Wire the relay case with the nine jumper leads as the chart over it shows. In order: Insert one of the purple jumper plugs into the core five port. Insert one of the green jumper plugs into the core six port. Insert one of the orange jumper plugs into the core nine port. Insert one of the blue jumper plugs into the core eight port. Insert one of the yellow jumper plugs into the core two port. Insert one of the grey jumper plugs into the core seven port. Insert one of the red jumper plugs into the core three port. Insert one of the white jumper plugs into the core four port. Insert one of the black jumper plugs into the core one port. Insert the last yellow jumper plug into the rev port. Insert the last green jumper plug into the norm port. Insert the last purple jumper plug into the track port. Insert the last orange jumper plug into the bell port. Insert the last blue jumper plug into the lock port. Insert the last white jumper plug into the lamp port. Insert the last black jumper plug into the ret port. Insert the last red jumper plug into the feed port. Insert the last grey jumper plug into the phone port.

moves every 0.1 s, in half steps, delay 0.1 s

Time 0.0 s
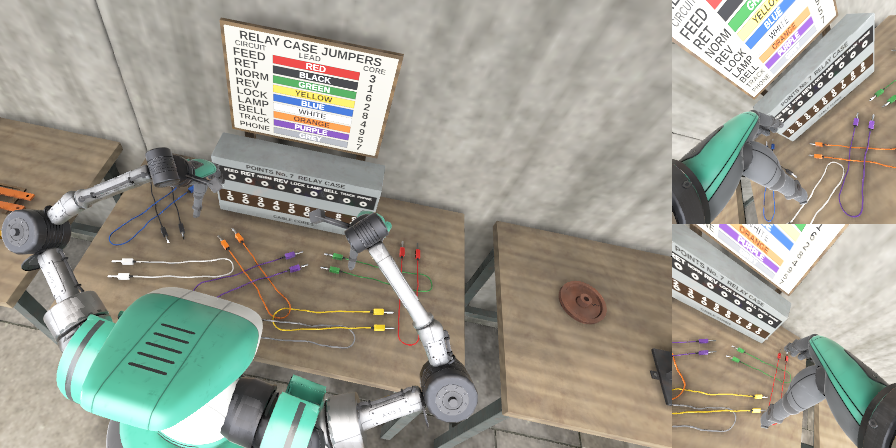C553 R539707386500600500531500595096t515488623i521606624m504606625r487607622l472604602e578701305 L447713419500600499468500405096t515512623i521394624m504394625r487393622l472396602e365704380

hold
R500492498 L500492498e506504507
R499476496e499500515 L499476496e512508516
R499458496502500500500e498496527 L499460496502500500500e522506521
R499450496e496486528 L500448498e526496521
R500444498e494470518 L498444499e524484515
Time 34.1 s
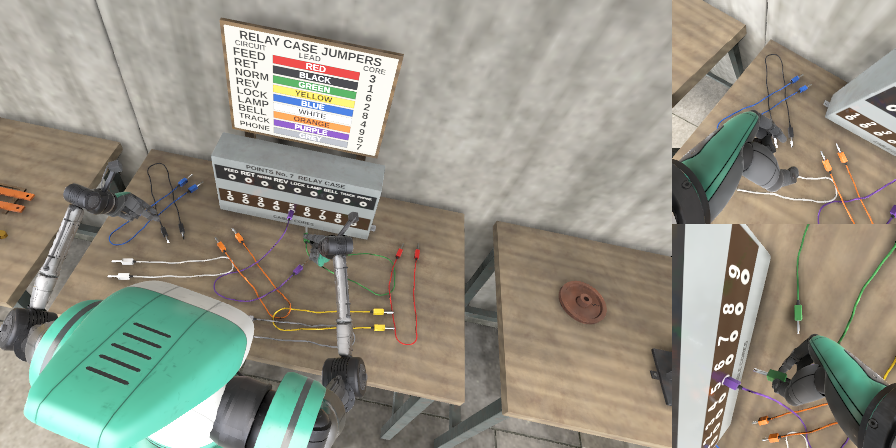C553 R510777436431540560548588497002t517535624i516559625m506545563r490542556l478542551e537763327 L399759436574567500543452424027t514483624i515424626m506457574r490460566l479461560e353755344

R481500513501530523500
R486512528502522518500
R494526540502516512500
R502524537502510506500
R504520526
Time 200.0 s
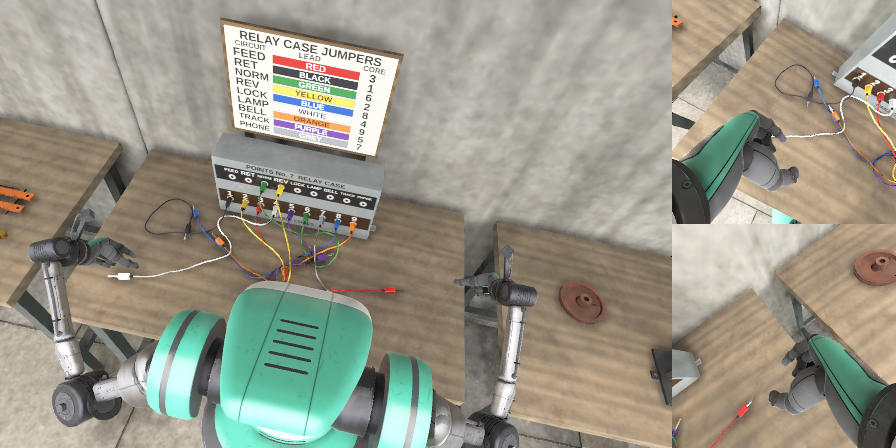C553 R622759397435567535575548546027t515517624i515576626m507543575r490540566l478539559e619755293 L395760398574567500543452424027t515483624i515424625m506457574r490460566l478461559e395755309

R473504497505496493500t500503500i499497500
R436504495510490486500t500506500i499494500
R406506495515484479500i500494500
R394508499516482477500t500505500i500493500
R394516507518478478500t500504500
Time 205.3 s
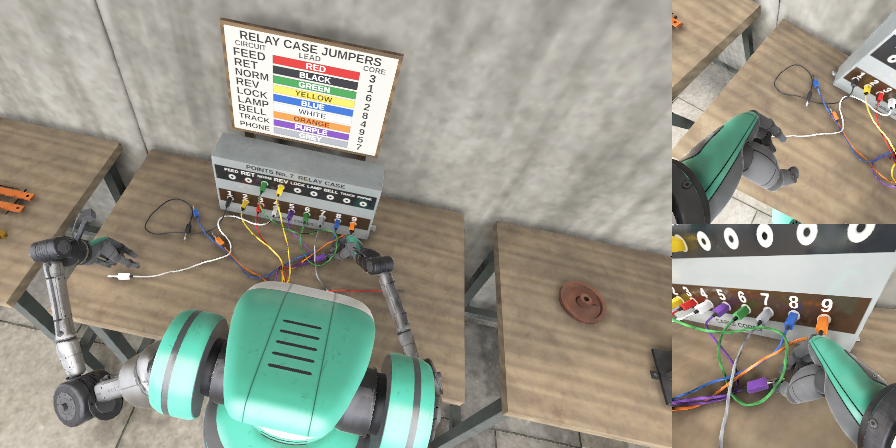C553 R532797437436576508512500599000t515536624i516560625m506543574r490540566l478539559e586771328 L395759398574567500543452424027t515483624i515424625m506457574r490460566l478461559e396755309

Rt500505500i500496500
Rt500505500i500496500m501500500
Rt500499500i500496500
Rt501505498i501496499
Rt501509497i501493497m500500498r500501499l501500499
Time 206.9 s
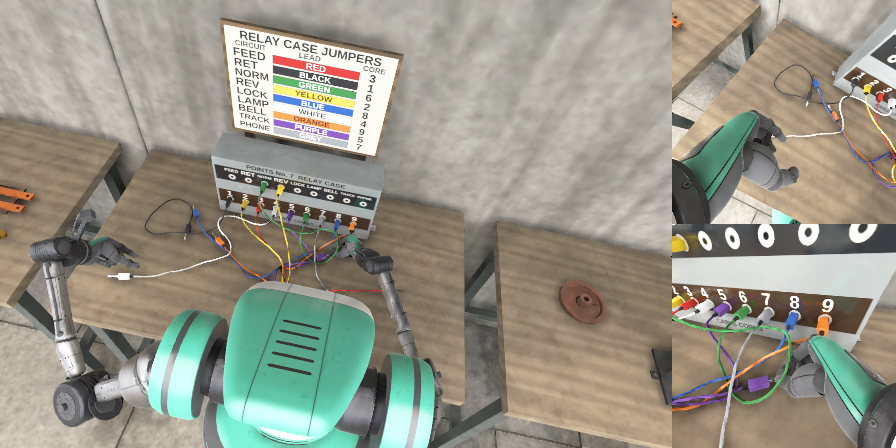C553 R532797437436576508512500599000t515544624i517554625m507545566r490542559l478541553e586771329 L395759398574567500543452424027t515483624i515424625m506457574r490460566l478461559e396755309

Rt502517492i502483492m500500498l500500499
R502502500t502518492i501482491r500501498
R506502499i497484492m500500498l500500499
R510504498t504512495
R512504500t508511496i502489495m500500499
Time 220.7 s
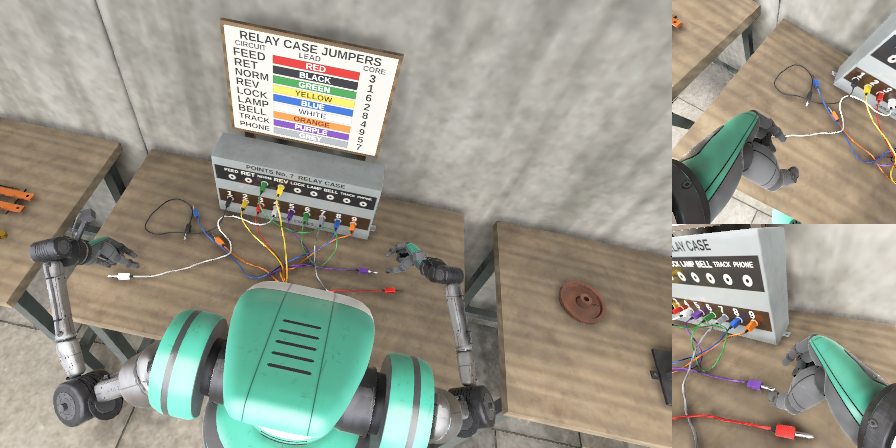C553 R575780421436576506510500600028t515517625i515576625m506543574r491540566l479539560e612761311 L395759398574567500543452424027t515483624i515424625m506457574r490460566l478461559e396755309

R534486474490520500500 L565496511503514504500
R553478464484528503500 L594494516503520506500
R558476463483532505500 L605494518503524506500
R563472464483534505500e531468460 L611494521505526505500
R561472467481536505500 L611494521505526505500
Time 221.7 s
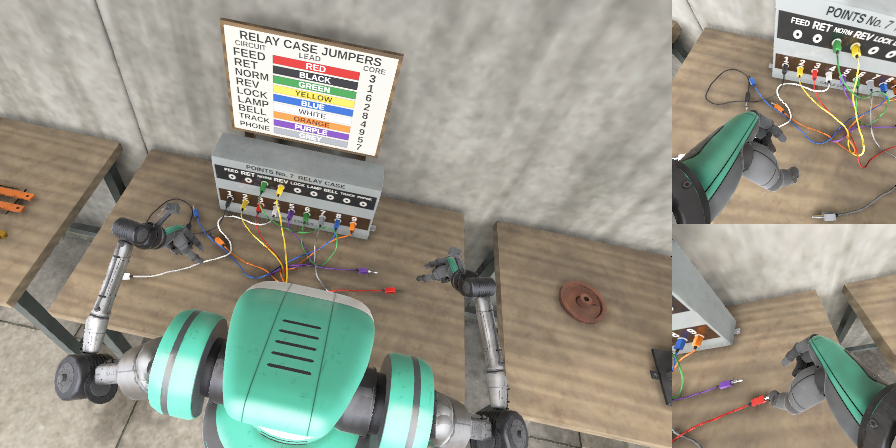C553 R600769407435574519554526580028t515517625i515576625m506543574r491540566l479539560e623750295 L441758405564574479517459410027t515483624i515424625m506457574r490460566l478461559e393752321

R563470468486534513500 L613500518509520503500
R563470468486534513500 L613504516509518503500
R561472469488534512500 L611508517510516500500
R554476474490530512500 L611512517512514498500
R541482478492524512500 L612514514512512498500
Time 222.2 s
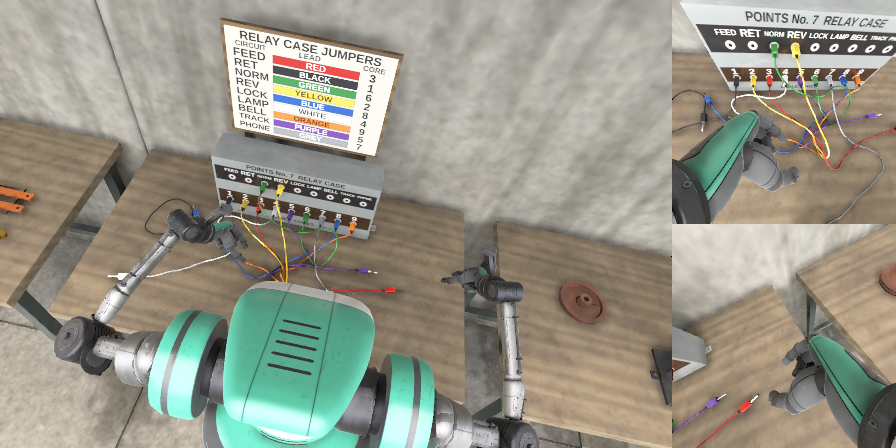C553 R616762400435569531571542556028t515517625i515576625m506543574r491540566l479539560e625746290 L470759409558577473502466406027t515483624i515424625m506457574r490460566l478461559e391744337

R524488488 L612518512512510498500
R509496496498504502500 L610522513512506498500
L610526511513504496500
L609528509513502496500
L609532507515500495500
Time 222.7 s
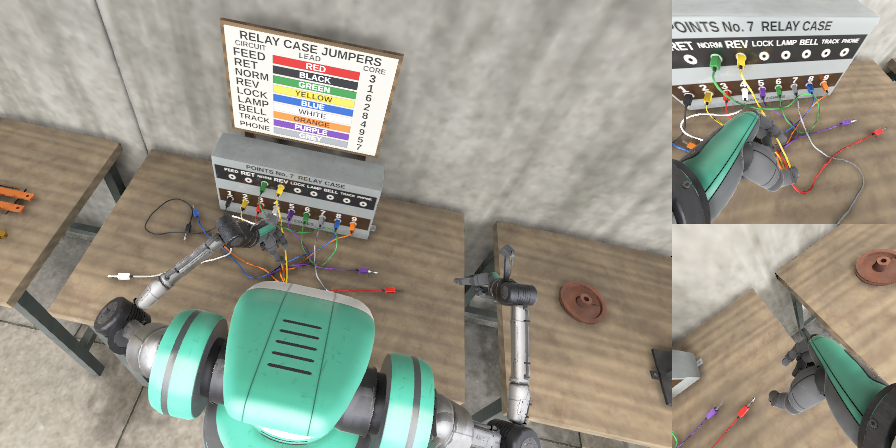C553 R622759397435567535575548547028t515517625i515576625m506543574r491540566l479539560e625746289 L498764412557579475493475403027t515483624i515424625m506457574r490460566l478461559e405753352

L607536507515498493500
L607538507515498493500
L607538507515498493500
L607538507515496495500
L605540508515496495500
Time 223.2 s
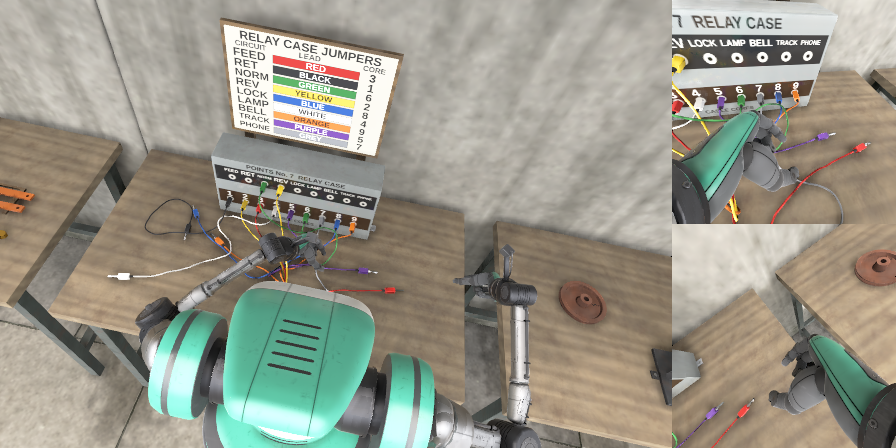C553 R622759397435567535575548547028t515517625i515576625m506543574r491540566l479539560e625746289 L525773413560578485491487401028t515483624i515424625m506457574r490460566l478461559e424764357

L601542508513496496500
L595544511513496496500
L580548518509498496500
L563548523506498497500
L538538522
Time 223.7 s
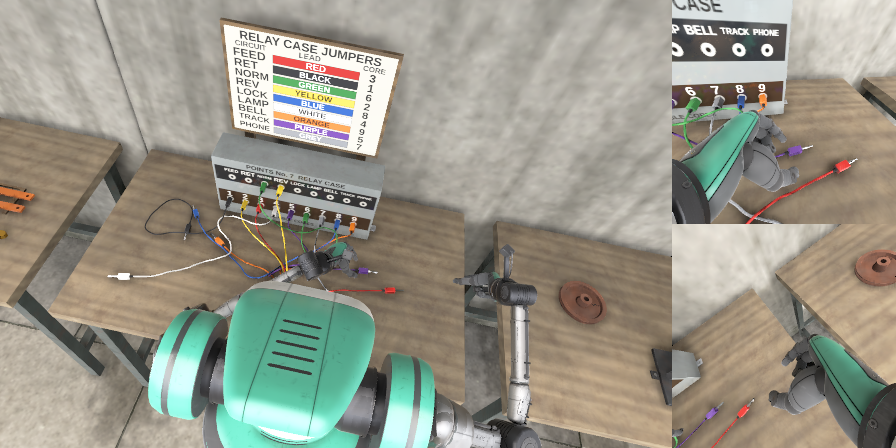C553 R622759397435567535575548547028t515517625i515576625m506543574r491540566l479539560e625746289 L550783416563577494493498400028t515483624i515424625m506457574r490460566l478461560e444770357

L521526517
hold
L503506504
hold
hold
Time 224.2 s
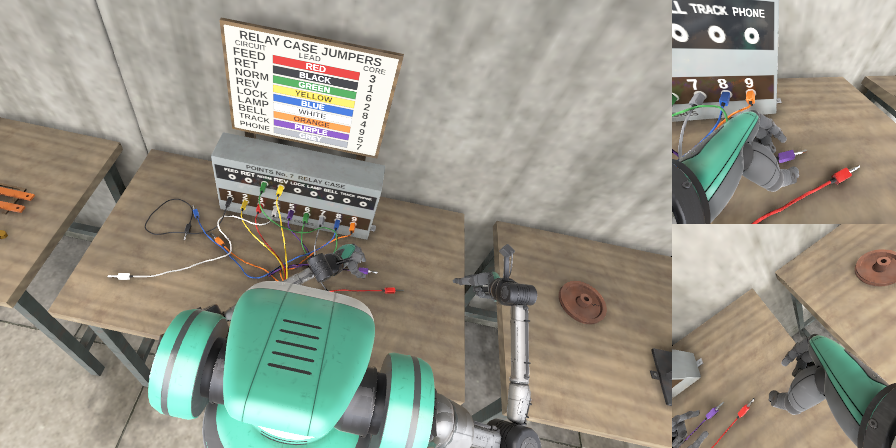C553 R622759397435567535575548547028t515517625i515576625m506543574r491540566l479539560e625746289 L556789419564577495493499400028t515483624i515424625m506457574r490460566l478461560e449770358

hold
hold
hold
L498498500
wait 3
L500518510502502500500t500494500i500505500
L500536520t500489500i500510500
L501546518t500488500i500511500
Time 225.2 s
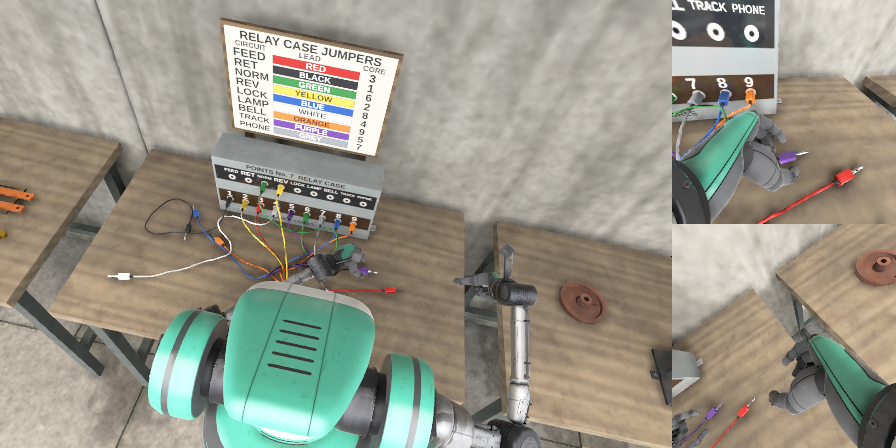C553 R622759397435567535574548547028t515517625i515576625m506543574r491540566l479539560e625746289 L556791421564577496493500400024t515480624i515426625m506457574r490460566l478461560e449770357

L501540508t500489500i500511500
L500524500
L498508500t501497499i501505499
Lt500501500i500501500m500500501
Lt500497500i500503500
Lt500498501
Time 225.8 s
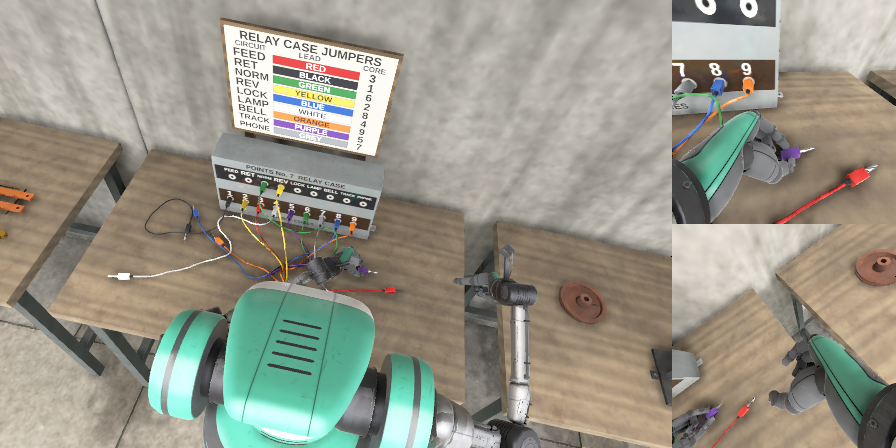C553 R622759397435567535574548547028t515517625i515576625m506543574r491540566l479539560e625746289 L556798422564577496493500400005t515468624i516439625m506457574r490460566l478461560e450771356

Lt500496500
Lt501495498i501506498m500500499
Lt501487495i502513495m500500497r500500497l501500497
Lt502482493i504519492
Li503517493m500500497r500500497
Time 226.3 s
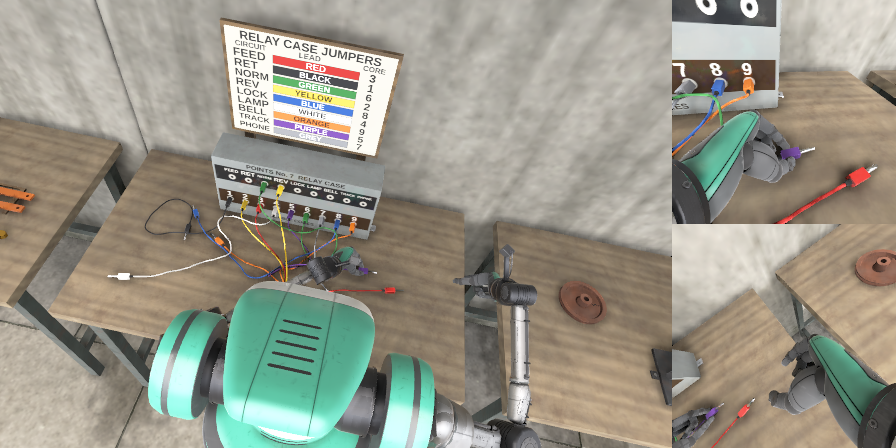C553 R622759397435567535574548547028t515517625i515576625m506543574r491540566l479539560e625746289 L556798422564577496493500400003t515467624i516441625m507457573r490460565l478461559e450771357

Lt502482494i503517493m500500497r500500497l501499497
Lm500500497
Lm500500497r500500497
Lm500500497r500499497l500500498
L500498498
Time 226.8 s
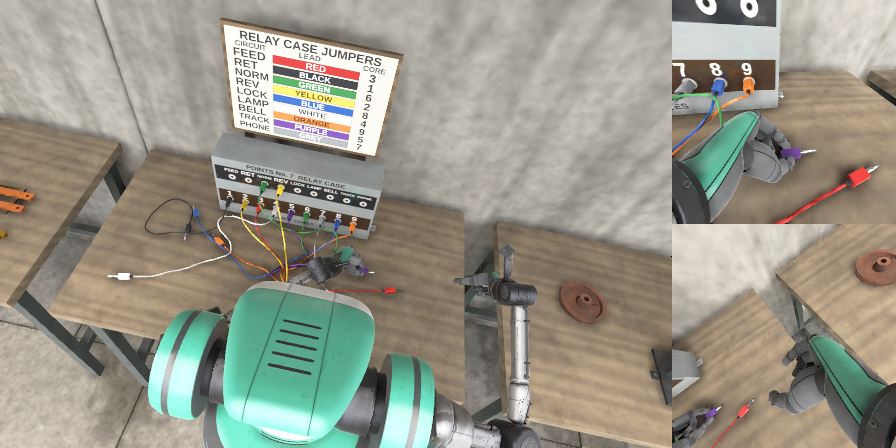C553 R622759397435567535574548547028t515517625i515576625m506543574r491540566l479539560e625746289 L556798422564577496493500400002t515466624i518442625m507457569r490460561l479460555e450771356

L500476498m500500497r500499497l500500498
L495448497e491490516
L486428488t503482494m500500497r500499498l500499498e480488516
L474424478498498500500e475492509
L472430479490490500500e487496504
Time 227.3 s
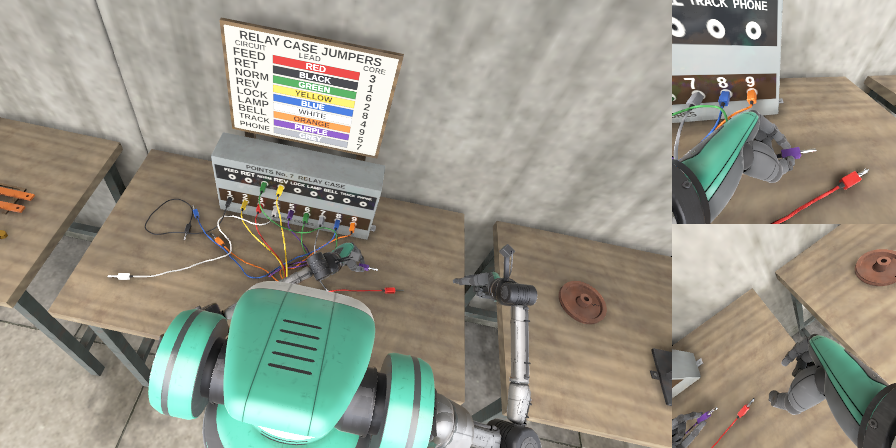C553 R622759397435567535574548547028t515517625i515576625m506543574r491540566l479539560e625746289 L555790421564577496493500400002t515466624i518442625m507457565r490459557l479460552e448770359

L475440484482480499500m500499499r500498499l500499500
L482452491476472500500
L487458498474468501500e527488517
L490460500473468499500e518474531
L488458502473470497500e507466541
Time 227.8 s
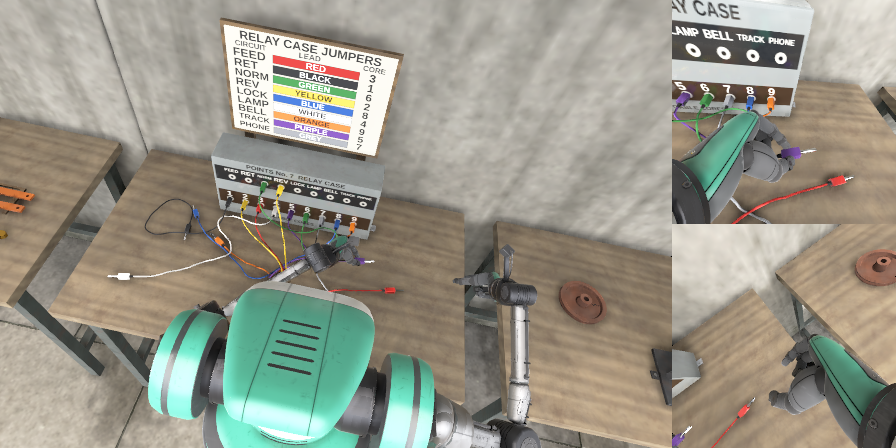C553 R622759397435567535574548547028t515517625i515576625m506543574r491540566l479539560e625746289 L549775418565576496511485402002t515466624i518442625m507456563r490457556l478458551e450768360

L484460503473470495500e507468537
L484460503474468492500e504470536
L482456501476468492500e505472530
L480456502476470492500t504482493m500499500e501470528
L478456502476470490500e504474522
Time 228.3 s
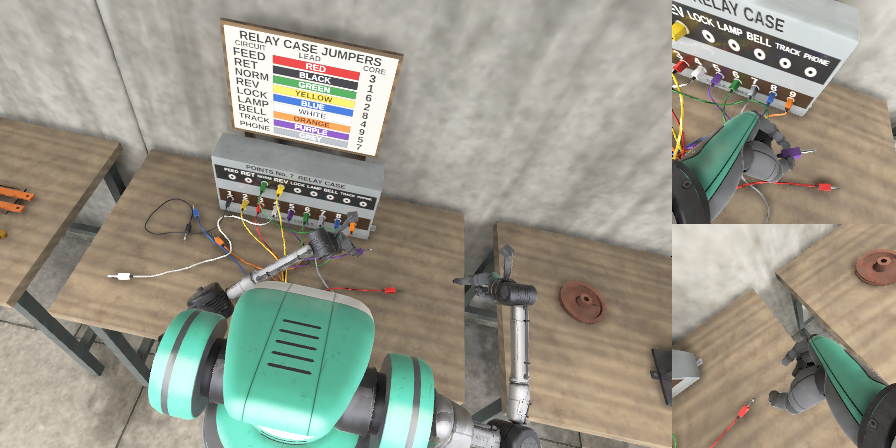C553 R622759397435567535574548547028t515517625i515576625m506543574r491540566l479539560e625746289 L546765419570572498536462414002t515466624i518442625m507456563r490457556l478458551e451761369

L478456502476470488500e504478520
L478456502477468486500e499478518
L478456502477468486500e501480516
L476456504479470485500e497480515
L478462502479470485500e494484513
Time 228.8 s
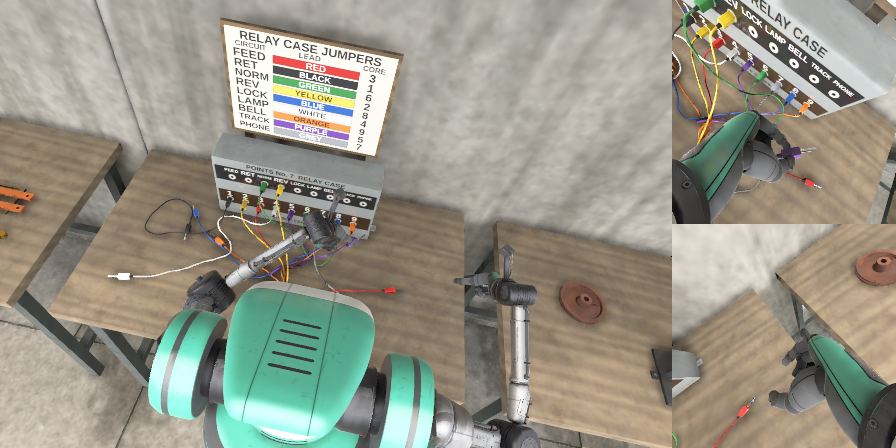C553 R622759397435567535574548547028t515517625i515576625m506543574r491540566l479539560e625746289 L540753420577563504551442437002t516465623i518441625m507455563r490457556l478458551e451755374

L478466504481468483500e497492507
L481474505482468481500
L484482511482470481500
L486492513484470480500e499510492
L491500516486468478500e485504497
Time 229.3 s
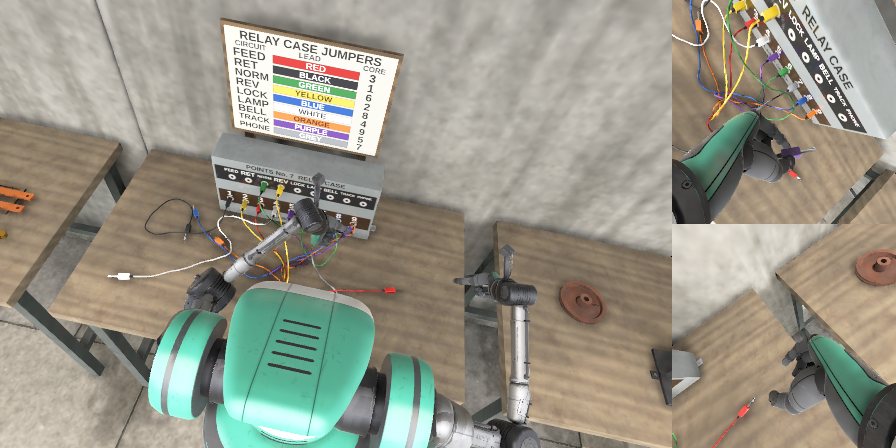C553 R622759397435567535574548547028t515517625i515576625m506543574r491540566l479539560e625746289 L535745422584553516555425463002t516465623i518441625m507455563r490457556l478458551e451754375

L491510518486468478500e484510491
L494518521488468478500
L496526523490470475500t504483494i501518493
L498530525491470475500
L501532528492468477500
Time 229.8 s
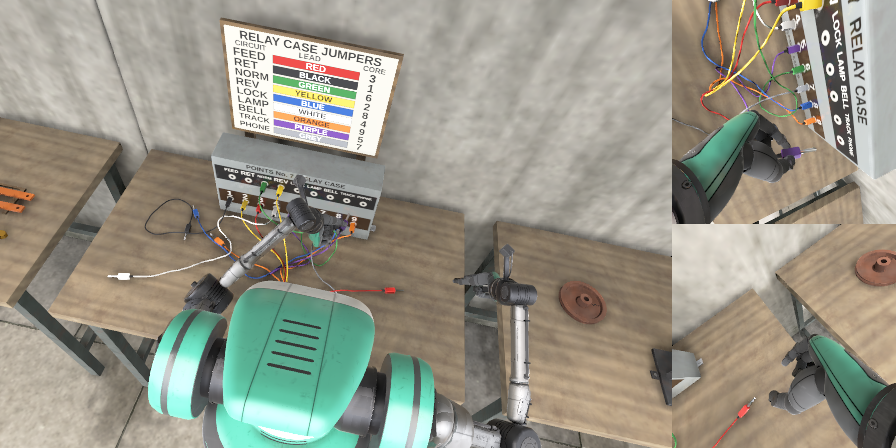C553 R622759397435567535575548547028t515517625i515576625m506543574r491540566l479539560e625746289 L534748428586539534545412487002t516465624i517441625m507455563r490457556l478458551e449758371

L503530538493472481500
L507530550495480485500
L506522548498488490500
L506512535
L503504518
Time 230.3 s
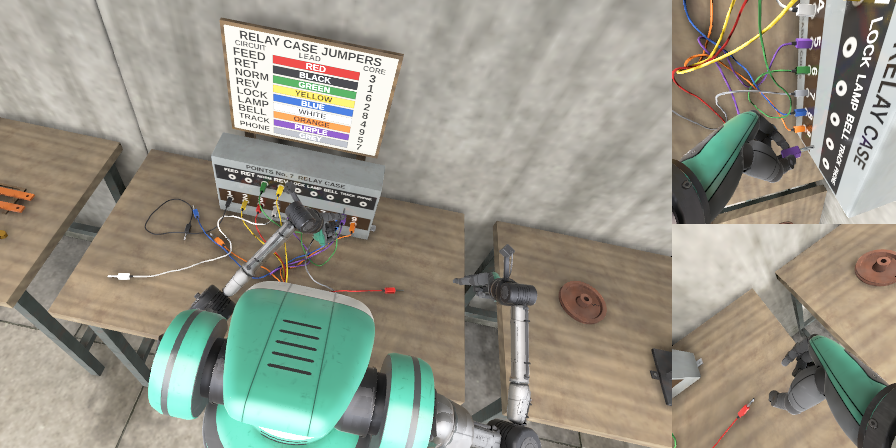C553 R622759397435567535575548547028t515517625i515576625m506543574r491540566l479539560e625746289 L535755438582528550532405500002t518466624i516441625m507455563r490457556l478458551e452762367

L499500506
hold
L500498500
Lt501483494
hold
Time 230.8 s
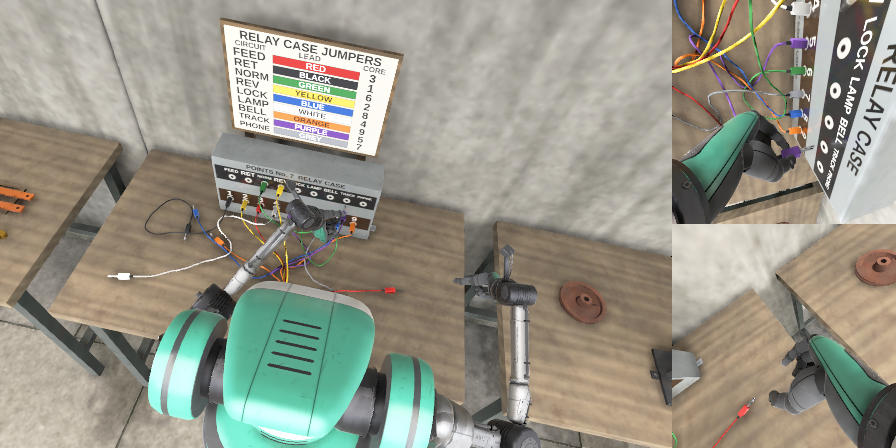C553 R622759397435567535575548547028t515517625i515576625m506543574r491540566l479539560e625746289 L535755441582527550532405500002t518466624i516441625m507455563r490457556l478458551e453762368

L500500500
hold
hold
L499500504506502497500
L499502508513504496500e483506495
L499502508516504497500
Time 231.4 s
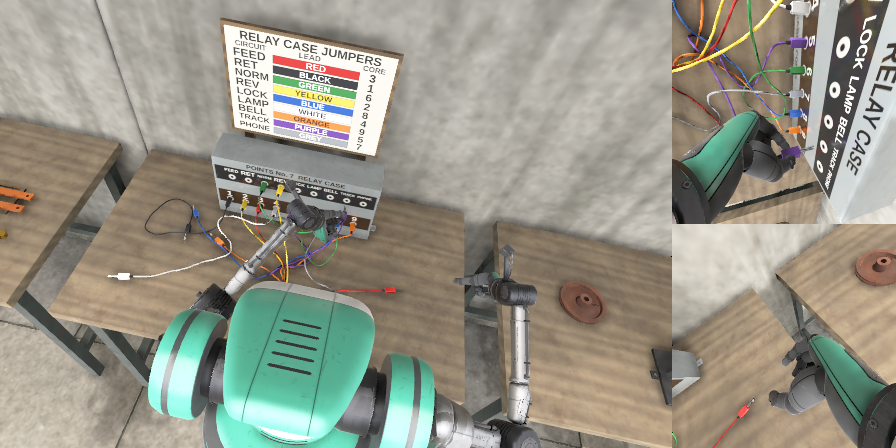C553 R622759397435567535574548547028t515517625i515576625m506543574r491540566l479539560e625746289 L535755441582526550531405499002t517465624i516441625m507455563r490457556l478458551e453762368

L499500504512502498500
L498500502506502499500
L500500502
Lt500483494
hold
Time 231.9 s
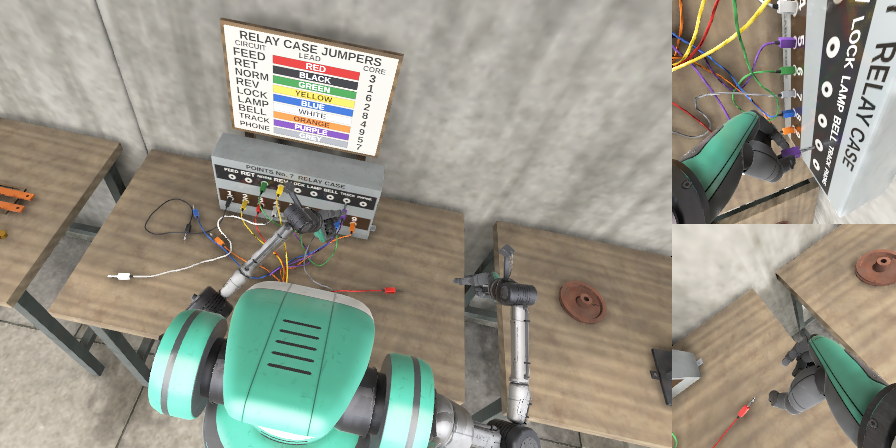C553 R622759397435567535574548547028t515517625i515576625m506543574r491540566l479539560e625746289 L535756443584521550529405490002t517465624i516441625m507455563r490457556l478458551e450763366

hold
hold
hold
hold
hold
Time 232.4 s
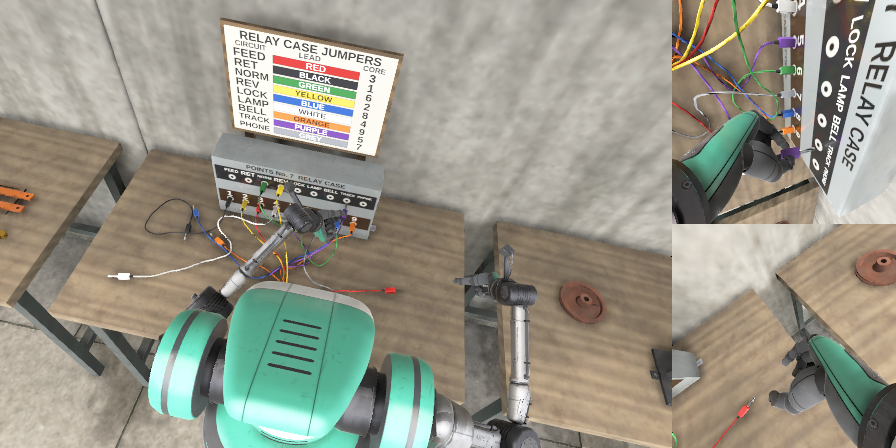C553 R622759397435567535575548547028t515517625i515576625m506543574r491540566l479539560e625746289 L535756443584521550529405490002t515465624i516441625m507455563r490457556l478458551e450763367

L500500500496498501500
L500498502492496501500
L501498508490496502500
L503498516492498501500
L504498522
L505498526
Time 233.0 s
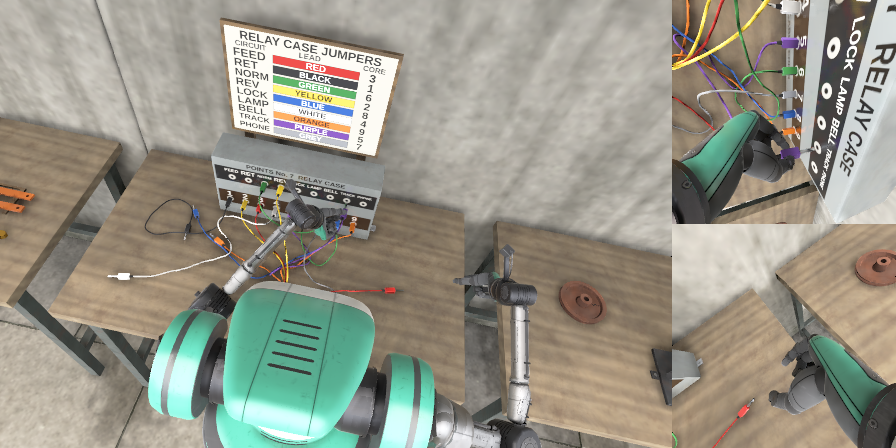C553 R622759397435567535575548547028t515517625i515576625m506543574r491540566l479539560e625746289 L535756444583525551531405496002t515465624i516441625m507455563r490457556l478458551e452761368

L505496526
L504498524
L503498516
hold
hold
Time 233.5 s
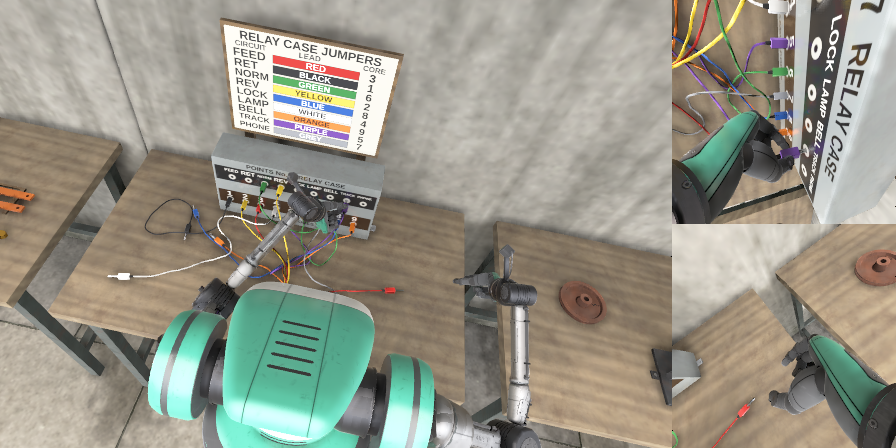C553 R622759397435567535575548547028t515517625i515576625m506543574r491540566l479539560e625746289 L536756450583525550531405497002t515465623i516441625m507455563r490457556l478458551e455759371

hold
hold
hold
L503498506t503486496i503516494
L503498508t501494498i501507498
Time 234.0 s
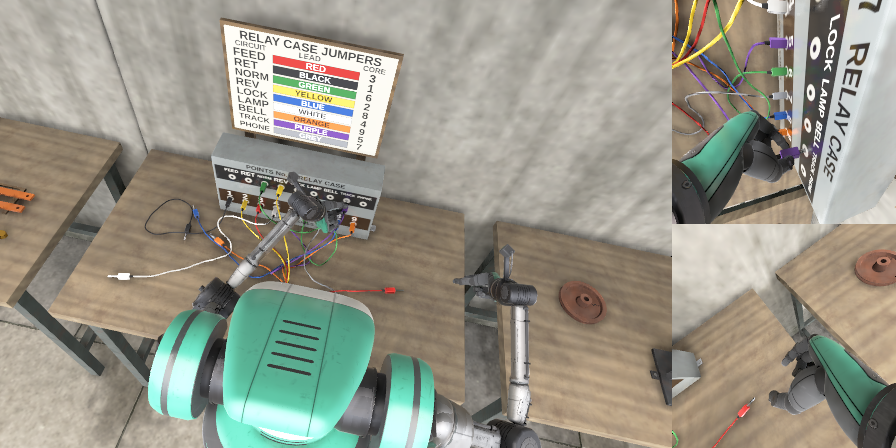C553 R622759397435567535575548547028t515517625i515576625m506543574r491540566l479539560e625746289 L536756450583525550531405497002t515465623i516441625m507455563r490457556l478458551e455759371

L503498504t500501500i500499500
L499498496t500501500i500499500
L493498473t501502500i500499500
L490494453t501502500i500499500
L495484458t500503500i500498500e486510490
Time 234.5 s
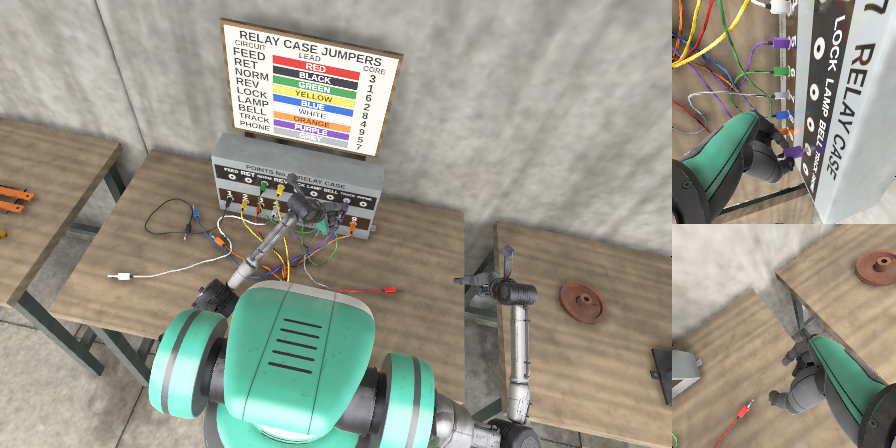C553 R622760397435567535574548547028t515517625i515576625m506543574r491540566l479539560e625746289 L536755447583525551531405497006t515467624i516438625m507455563r490457556l478458551e454760370

L501478484i500498500e497494505
L507482505i500498500m500499503r500501502l500500503
L507490515t500502501i499499500m500501507r500502506l501502505
L506494521i499499500m500501504r500502504l500501503
L506494523m500500503l500500502
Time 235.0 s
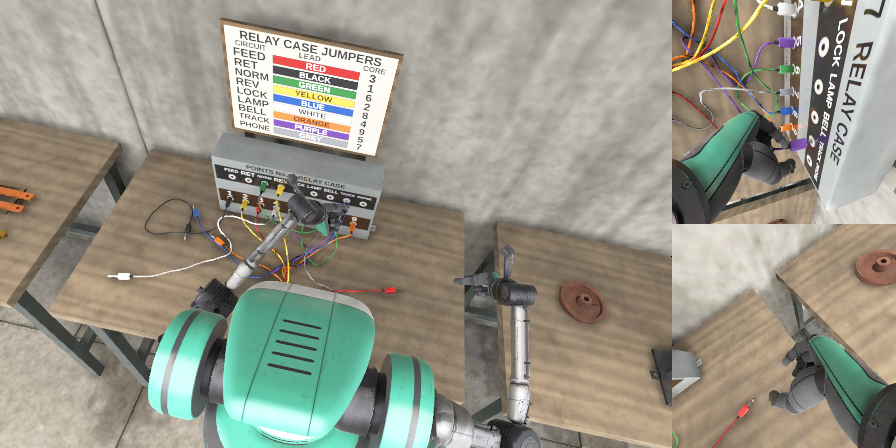C553 R622759397435567535575548547028t515517625i515576625m506543574r491540566l479539560e625746289 L536752445583525551531405497011t515471624i515435626m507455567r490458560l478460555e453759370

L507492529m500500502r500500502l500500502
L511494537i500502499
R501504506498500500500 Li501505499r500500502
L508500533i501507499m500501501r500500502
Li501508499r500501501l501501501
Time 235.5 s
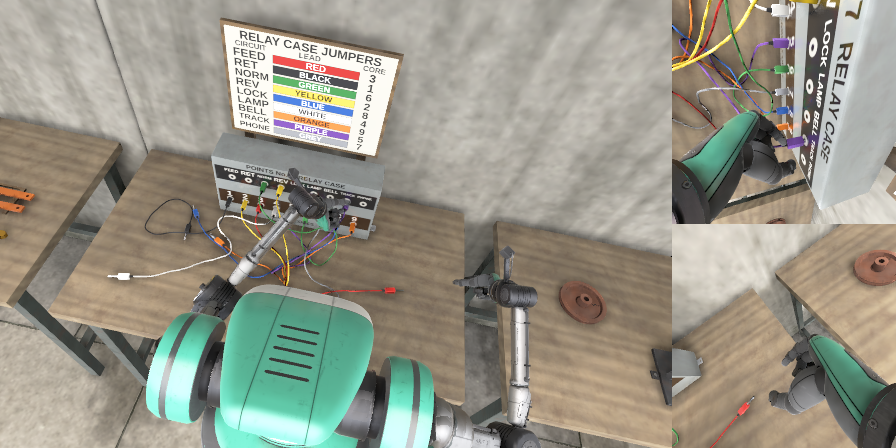C553 R621759396435567535575548547028t515517625i515576625m506543574r491540566l479539560e625746288 L537750448583526550531405498014t515471625i514430626m507456570r490459562l478460557e456757372

Li501508499m500501501
R503500504 Li501509499
L504500511t500504500i501506499m499500502r500500501
L493502497502500500500t500509500i501500499r500500502l500500501
L477500476500500500500t501511500i502496499m500500502
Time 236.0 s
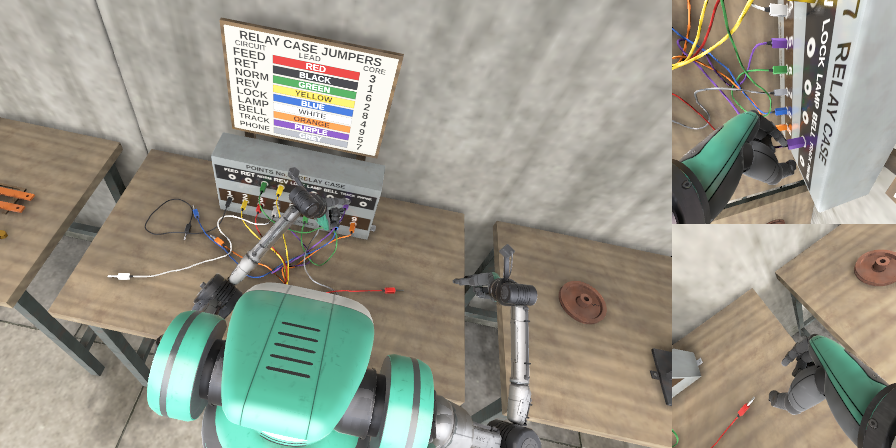C553 R622759397435567535575548547028t515517625i515576625m506543574r491540566l479539560e625746289 L536750448583526550531405498014t515473625i514431626m506457572r490460564l479461558e456757373

L462488446i501494499m500500502l500500501
L448472424i500493500l500500501e451524478
L433474423503504506500t500501500r500500501
L421490435502510512500
L408514464503516518500
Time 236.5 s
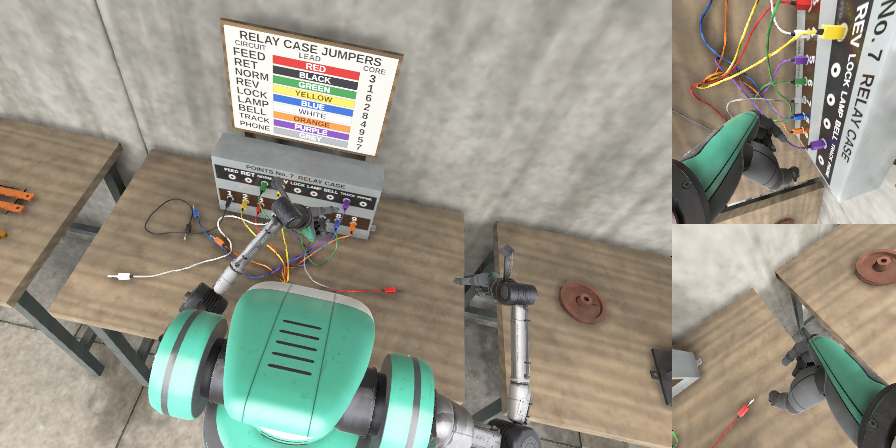C553 R622759397435567535574548547028t515517625i515576625m506543574r491540566l479539560e625746289 L524747434583528549534406497027t515483625i516424625m506457574r490460566l479461559e446762368

L401536489506520521500
R500500500 L393546503508522523500
L391546503508522523500e407492460
L389540502508522523500e407484458
L387532502510524525500
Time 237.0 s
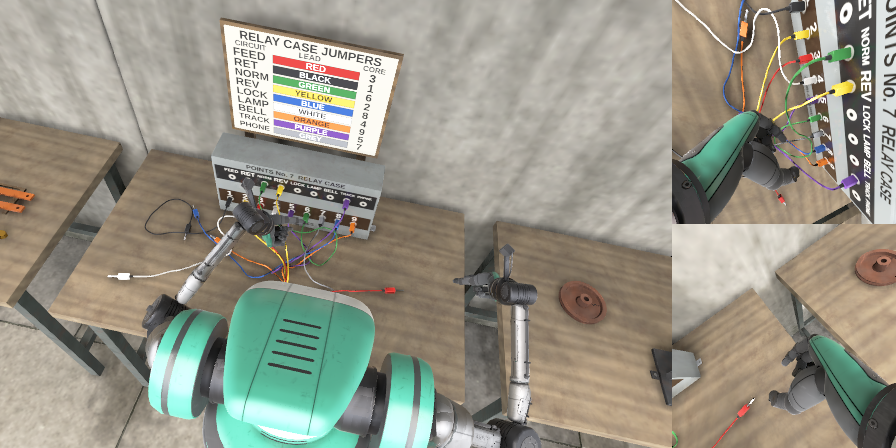C553 R622759397435567535574548547028t515517625i515576625m506543574r491540566l479539560e625746289 L495757431584542535550415482027t515483625i516424625m506457574r490460566l479461560e421762357

L385524502510526525500
L385516502512526524500
L385510502514526522500
L384504500516528522500
L382498501516530522500
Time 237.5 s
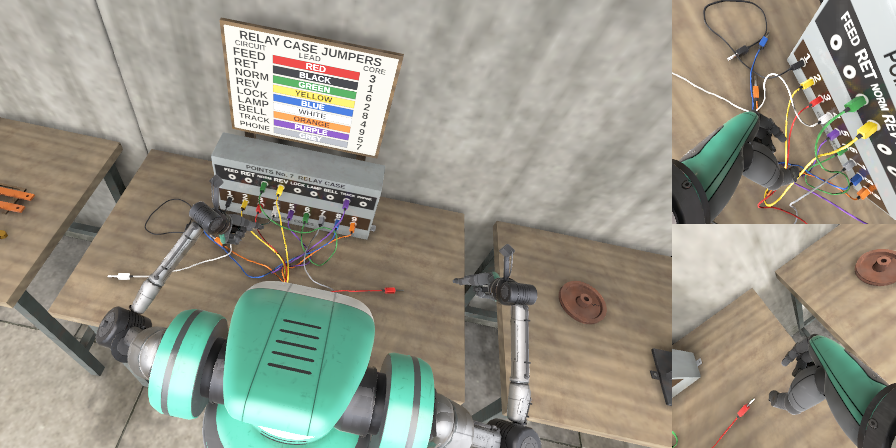C553 R622759397435567535574548547028t515517625i515576625m506543574r491540566l479539560e625746289 L465762431581555522559430460027t515483625i516424625m506457574r490460566l479461560e401754344

L384494500516530522500
L384492500518530521500
L388490500520528519500
L400488500517526515500
L420490498514520512500
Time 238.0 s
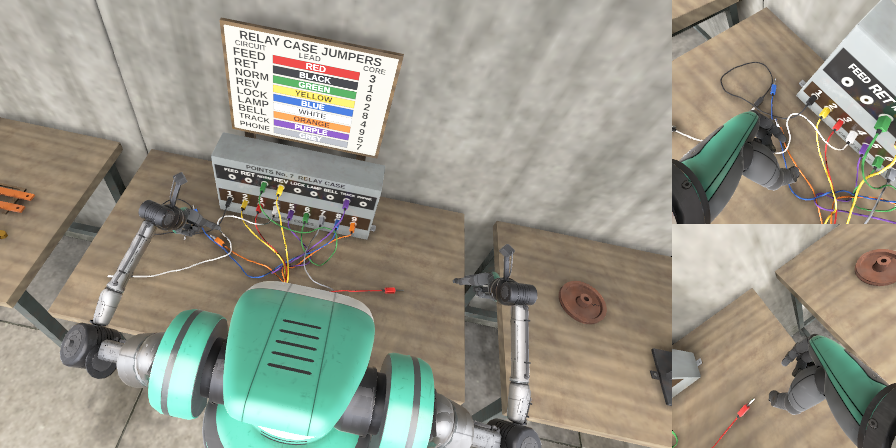C553 R622759397435567535574548547028t515517625i515576625m506543574r491540566l479539560e625746289 L438761431575565513557446437027t515483625i516424625m506457574r490460566l479461560e393748334

L455494498509512506500
L484500499
hold
hold
hold
hold
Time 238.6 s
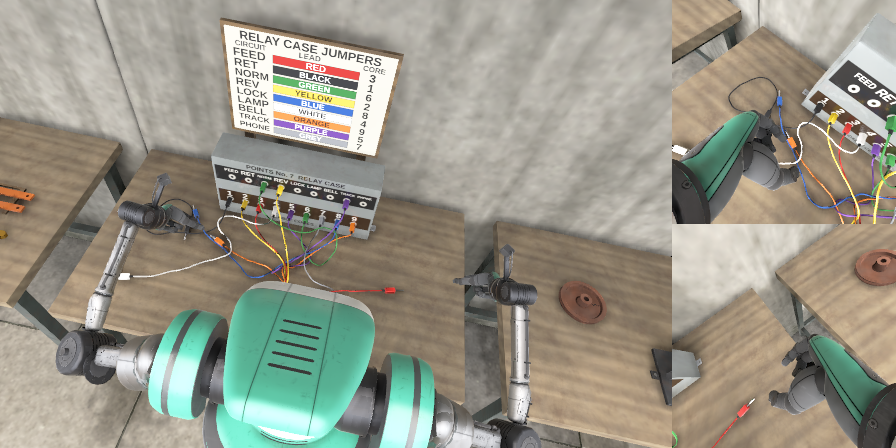C553 R622759397435567535574548546028t515517625i515576625m506543574r491540566l479539560e625746289 L430760431574567511554452431027t515483625i516424625m506457574r490460566l479461560e392748330

B500502500
B500508500
B500516500
L494502501500500500500 B500525500
B500533500
